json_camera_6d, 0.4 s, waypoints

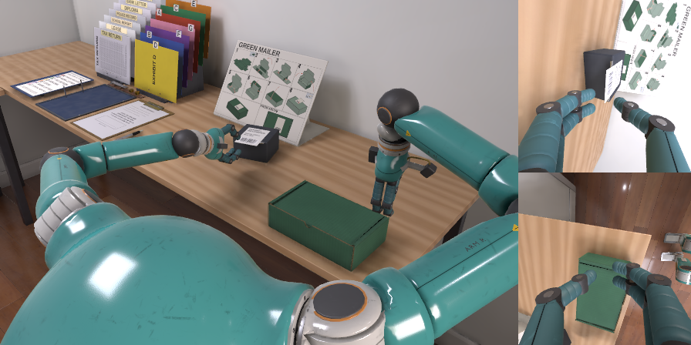R 272 63 973, 11 75 65, -50 60 -62, 22, tips 0 -20 145, 12 19 146, -12 19 147. L -71 -85 1385, 51 -4 86, 16 -98 -14, 25, tips 0 22 145, 12 -21 147, -12 -21 146. Base. Camera 1487, 0 -86 -51
{"right": {"position": [0.272, 0.063, 0.973], "rotation": [0.859, 0.259, -0.441, -0.501, 0.603, -0.621], "gripper": 0.022, "thumb": [0.000, -0.020, 0.145], "index": [0.012, 0.019, 0.146], "middle": [-0.012, 0.019, 0.147]}, "left": {"position": [-0.071, -0.085, 1.385], "rotation": [-0.847, -0.209, 0.489, 0.159, -0.977, -0.142], "gripper": 0.025, "thumb": [0.000, 0.022, 0.145], "index": [0.012, -0.021, 0.147], "middle": [-0.012, -0.021, 0.146]}, "base": [0.000, 0.000, 0.000]}

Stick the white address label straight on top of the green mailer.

{"right": {"position": [0.272, 0.063, 0.973], "rotation": [0.859, 0.260, -0.441, -0.502, 0.601, -0.622], "gripper": 0.022, "thumb": [0.000, -0.020, 0.145], "index": [0.012, 0.019, 0.146], "middle": [-0.012, 0.019, 0.147]}, "left": {"position": [-0.044, -0.094, 1.432], "rotation": [-0.856, -0.200, 0.477, 0.152, -0.979, -0.137], "gripper": 0.026, "thumb": [0.000, 0.022, 0.145], "index": [0.012, -0.021, 0.147], "middle": [-0.012, -0.021, 0.146]}, "base": [0.000, 0.000, 0.000]}
